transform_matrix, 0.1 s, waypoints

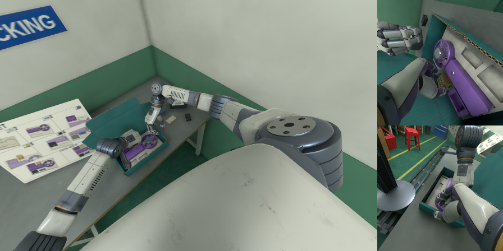R 508 -139 901, -30 -5 -95, -17 99 0, 20, tips 15 29 124, 24 64 126, 7 65 126, -10 40 66, -22 39 59. L 565 10 846, 51 16 -84, -10 99 13, 16, tips 15 -26 124, 16 -68 125, 7 -45 63, -10 -43 56, -22 -42 51. Base. Camera 107 -42 1518, 45 -33 -83, -60 -80 0
right matrix: -0.938 -0.171 -0.303 0.508 -0.163 0.985 -0.051 -0.139 0.307 0.002 -0.952 0.901; gripper: 0.020; thumb: 0.015 0.029 0.124; index: 0.024 0.064 0.126; middle: 0.007 0.065 0.126; ring: -0.010 0.040 0.066; little: -0.022 0.039 0.059
left matrix: -0.854 -0.102 0.511 0.565 -0.022 0.987 0.161 0.010 -0.520 0.126 -0.845 0.846; gripper: 0.016; thumb: 0.015 -0.026 0.124; index: 0.016 -0.068 0.125; middle: 0.007 -0.045 0.063; ring: -0.010 -0.043 0.056; little: -0.022 -0.042 0.051
base: 0.000 0.000 0.000

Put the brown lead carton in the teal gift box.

right matrix: -0.938 -0.171 -0.303 0.509 -0.163 0.985 -0.050 -0.139 0.307 0.002 -0.952 0.901; gripper: 0.021; thumb: 0.016 0.029 0.124; little: -0.021 0.039 0.059
left matrix: -0.853 -0.102 0.512 0.564 -0.021 0.987 0.161 0.009 -0.522 0.126 -0.844 0.842; gripper: 0.001; thumb: 0.016 -0.035 0.122; index: 0.017 -0.059 0.123; middle: 0.007 -0.045 0.062; ring: -0.010 -0.044 0.056
base: 0.000 -0.001 0.000
